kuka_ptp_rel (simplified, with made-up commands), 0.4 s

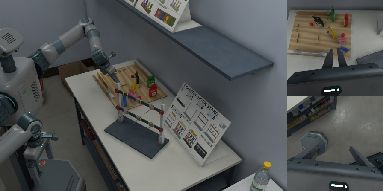R joints 102 83 -78 137 -71 105 -123, 353 -408 1014, 0 0 -100, 0 -100 0, 128. L joints 114 64 -114 135 -108 94 -63, 505 399 948, 31 34 -89, 74 -67 0, 17. Torso joints 635. Base. Camera 876 -1140 1999, -10 80 -60, 99 12 0

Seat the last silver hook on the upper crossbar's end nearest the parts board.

R: PTP_REL {A1 -0.11, A2 0.01, A3 -0.08, A4 0.02, A5 -0.15, A6 -0.11, A7 -0.03}
L: PTP_REL {A1 -0.32, A2 6.23, A3 -0.83, A4 -12.66, A5 -2.86, A6 -7.74, A7 -20.56}
L: GRIP(16.0)
SET_torso({t1 0.9})
